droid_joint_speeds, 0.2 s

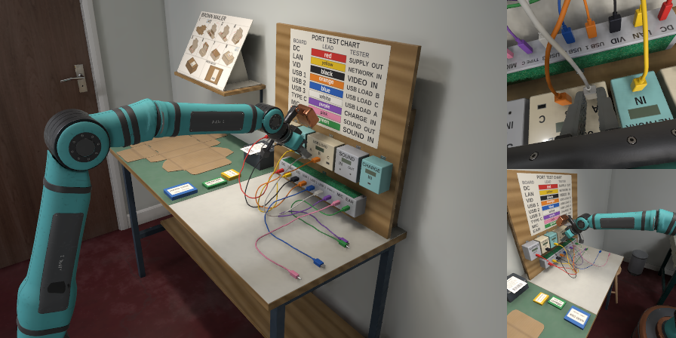R joints 4 14 88 -2 33 3, 952 -68 203, 71 -7 -70, 10 100 0, 16. Base. Camera -30 -951 781, 58 68 -44, 76 -65 -1

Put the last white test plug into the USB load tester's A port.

[0.00, 0.05, -0.07, 0.00, 0.02, 0.00, 1.00, 0.000, 0.000, 0.00]
